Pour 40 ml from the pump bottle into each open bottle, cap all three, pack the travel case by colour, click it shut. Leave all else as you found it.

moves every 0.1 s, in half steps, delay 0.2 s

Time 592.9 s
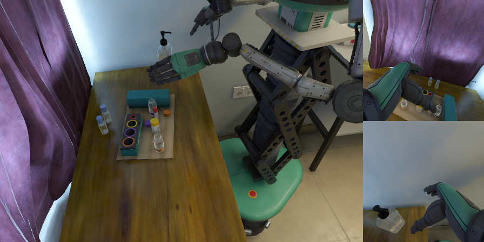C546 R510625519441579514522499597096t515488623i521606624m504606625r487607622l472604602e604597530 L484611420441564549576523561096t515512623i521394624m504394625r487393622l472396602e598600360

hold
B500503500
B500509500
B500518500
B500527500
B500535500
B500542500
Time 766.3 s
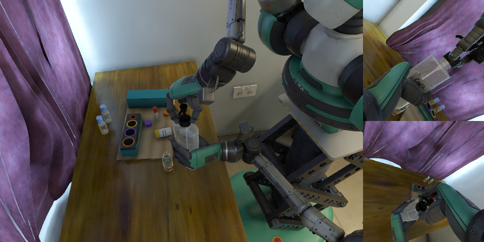C546 R499613362500600501408500539022t510527624i524562626m504564625r490543556l478541551e539528428 L489638368421498562562501579011t516479623i521445627m505459622r488455621l472442609e586639288

Lm500504498l501502500
Lm500503499
Lm500502499
Lm499501500l501502499
Lm500502499
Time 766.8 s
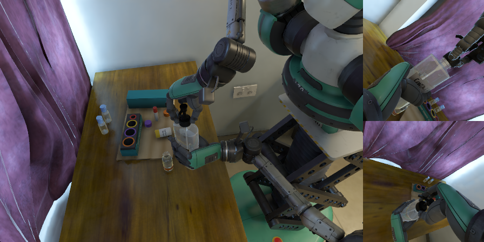C546 R499613362500600501408500539022t510527624i524562626m504564625r490543556l478541551e539528428 L489638368421498562562502579012t516479623i521445627m505458623r488455621l472443609e586639288

hold
Lm500505497
Lm500503498l501501500
Lm499501499
Lm498499501
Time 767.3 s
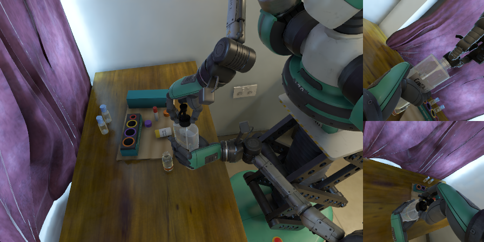C546 R499613362500600501408500539022t510527624i524562626m504564625r490543556l478541551e539528428 L489638368421498562562502579012t516479623i521445627m506458623r488455621l472443609e586639288

Lm499502499
Lm500506496r501501500
Lm501508494
Lm501505496
Lm499501500r500502499
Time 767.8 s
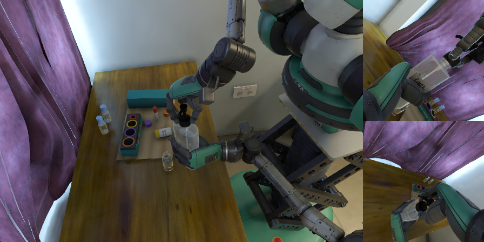C546 R499613362500600501408500539022t510527624i524562626m504564625r490543556l478541551e539528428 L489638368421498562562502579012t516479623i521445627m505458623r488454621l472443609e586639288

Lm500503499
Lm502508495
hold
hold
Lm501506496
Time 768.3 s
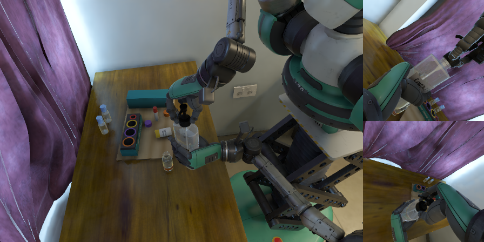C546 R499613362500600501408500539022t510527624i524562626m504564625r490543556l478541551e539528428 L489638368421498562562502579012t516479623i521445627m504459622r488454621l472443609e586639288

hold
Lm501505497r501502499
Lm500503498
hold
hold
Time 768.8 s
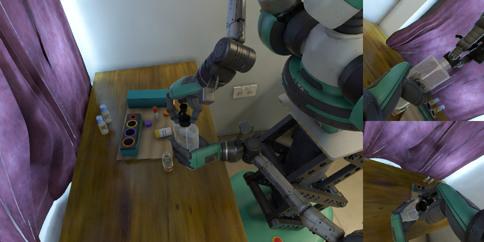C546 R499613362500600501408500539022t510527624i524562626m504564625r490543556l478541551e539528428 L489638368421498562562502579012t516479623i521445627m505459622r488454621l472443609e586639288

Lm499497502
hold
hold
Lt507466490m500506496l502502499
hold
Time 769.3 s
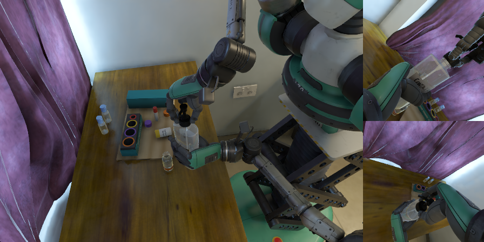C546 R499613362500600501408499539022t510527624i524562626m504564625r490543556l478541551e539528428 L489638368421498562562502579013t516479623i521445627m505456624r488454621l473443609e586639288

R500498500502494501500t520532487e487508511 Lt507467491
R500498500502470499500e461522543 Lt507468491i499524490m501503499l501500500
R498498499501448498500t519531488i497482493m501484492e450530567
R496498501501440498500
R498498499500448500500t514530489m501487494 Lt505469492i500525490m500502499r500501499l499500500
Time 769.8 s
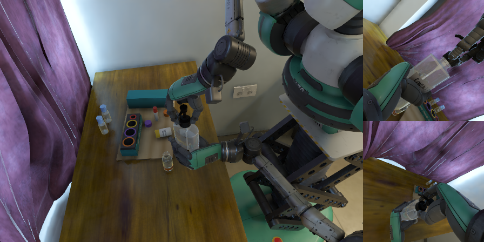C546 R499612362500600502403500523022t514526624i524563626m504563624r490543556l478541551e535530432 L490638368421498561561501579013t517479623i520444627m504458623r488455621l473443609e586639288

R502498499500472500500
Rt508530489
R501498498t505529490 Lt503469492l500501500
hold
Lt503470492r500500501
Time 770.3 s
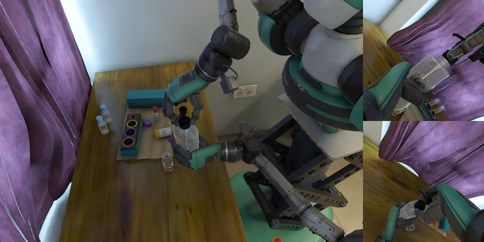C546 R499612362500600502400500492022t523526624i524564626m505560624r490543556l478541551e530534443 L489638368421498561561501579013t518479623i519444627m504458623r488455620l472443609e586640288

Rt503529490m500490495 Ll501501500
R500496500
Lt502470492r500502499
Rt502529490i497481493
hold
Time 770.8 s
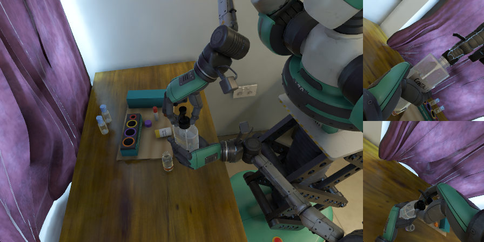C546 R499612362500600501400500493022t522526625i524564626m505561624r490543556l478541551e530534443 L489638368421498561561501579013t518479623i519444627m504458623r488454622l473444609e586640288

Rt501529490
hold
Rt500529490m501490495
hold
hold
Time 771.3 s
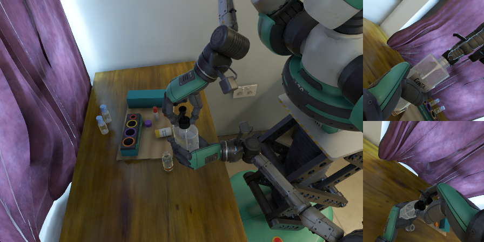C546 R499612362500600501400500493022t520526625i524564626m505561624r490543556l478541551e530534443 L489638368420498561561501580013t518479623i519444627m504458623r488455621l473444609e586640289

Rt499529490
Lt501470493l501501499
Rt498529490
hold
hold
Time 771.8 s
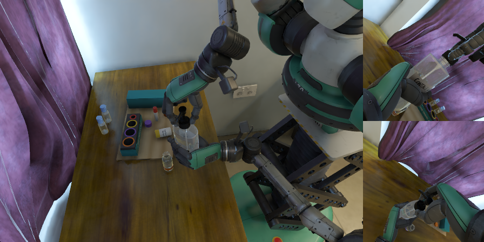C546 R499612362500600502400500493023t520525625i524564626m505561624r490543556l478541551e530534443 L489638368420498560560501580013t517479623i519444627m504458623r488455621l473444609e586640289

Rt498529490
hold
hold
hold
Rt498529490m500490495
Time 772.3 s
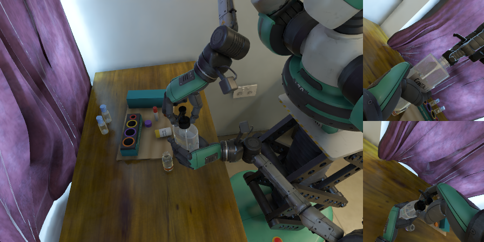C546 R499612362500600502400500493023t518525625i524564626m505562624r490543556l478541551e530534443 L489638368420498560560501580013t517479623i519444627m504458623r488455621l473444609e586640289

hold
Lt501470492l501500500
hold
hold
Rt497529489
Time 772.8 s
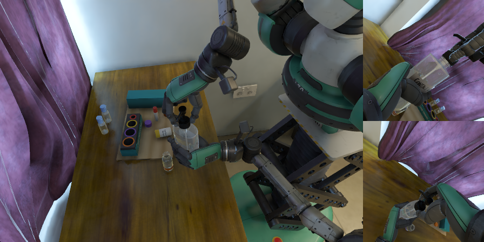C546 R499612362500600502400500493023t517526625i524564626m505562624r490543556l478541551e530534443 L489638368420498560560501580013t517479623i519444627m504458623r488455621l473443609e586640289

hold
hold
hold
hold
hold
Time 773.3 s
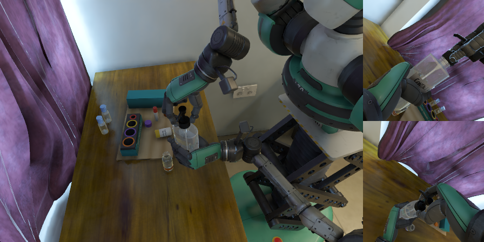C546 R499612362500600502400500494023t516526624i524564626m505562624r490543556l478541551e530534443 L489638368420498560560501580013t517479623i519444627m504458623r488455621l473443609e586640289

hold
Rt497528490m501490496
hold
hold
hold
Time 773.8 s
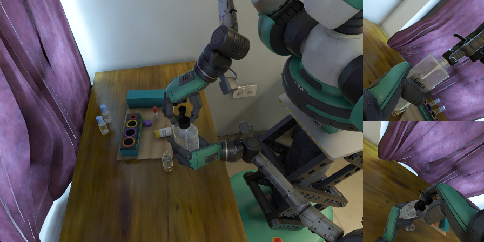C546 R499612362500600502400500494023t516526624i524564626m506562624r490543556l478541551e530534443 L489638368420498560560501580013t517479623i519444627m504458623r488455621l473443609e586640289

hold
hold
Rt496528490i498482493
Lt500470492m501502499r501502499
hold
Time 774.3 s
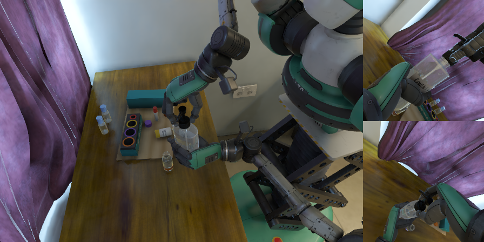C546 R499612362500600502400500494023t516526624i524564626m506562625r490543556l478541551e530533443 L489638368420498560560501580013t517479623i519444627m504458623r488455621l473443609e586640289

Lm501501500l499500500
Lm500499500l499500500
hold
Lm499499500l501501500
hold
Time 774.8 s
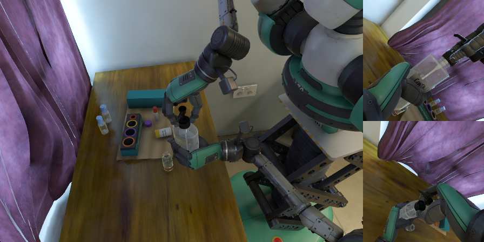C546 R499612362500600502400500494023t516526624i525564626m506562625r490543556l478541551e530533443 L489638368420498560560500580013t516479623i519444627m505457624r488455621l472443609e586640289

Lt502470493m500505498r500501499l502501500
hold
hold
hold
hold
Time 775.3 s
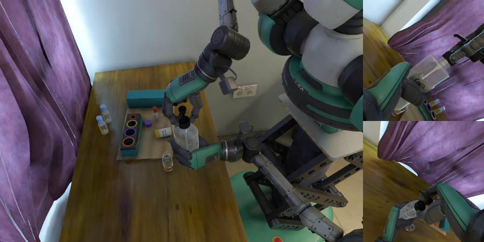C546 R499612362500600502400500494023t516526624i525564626m506562625r490543556l478541551e530533443 L489638368420498560560500580013t516479623i519444627m504458624r488454621l473443609e586640289

hold
hold
hold
hold
Rt495528490
